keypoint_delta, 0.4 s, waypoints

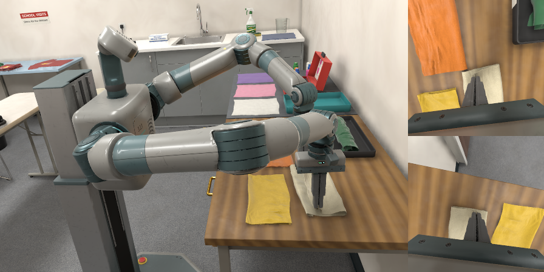R 286 636 834, 2 100 0, -100 2 8, 2. L 307 636 1082, 2 100 0, 100 -2 -9, 2. Base. Camera 1497, -4 42 91, 100 9 0

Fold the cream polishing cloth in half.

R498512500500500500492500500 L497512502494500500502500500 B500501500
